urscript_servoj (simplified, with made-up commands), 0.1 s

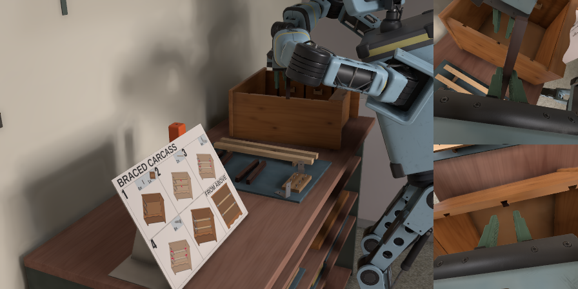R joints 144 24 -119 101 -60 72 -21, 463 -101 228, 0 2 -100, 100 -7 -1, 28. L joints 135 48 -99 125 -68 44 -5, 407 48 301, 15 -69 -71, -98 -20 -1, 13. Torso joints 460. Base. Camera 44 1826 750, 32 -88 -36, -94 -33 -2
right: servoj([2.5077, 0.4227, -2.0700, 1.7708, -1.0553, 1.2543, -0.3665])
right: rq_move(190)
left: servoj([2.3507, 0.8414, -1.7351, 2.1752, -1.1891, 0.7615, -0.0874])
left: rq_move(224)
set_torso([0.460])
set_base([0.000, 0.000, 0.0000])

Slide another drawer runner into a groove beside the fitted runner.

right: servoj([2.4959, 0.5074, -1.9800, 1.7790, -0.9841, 1.2382, -0.4563])
left: servoj([2.3509, 0.8404, -1.7353, 2.1751, -1.1896, 0.7612, -0.0863])
left: rq_move(254)
set_base([0.000, 0.000, 0.0002])
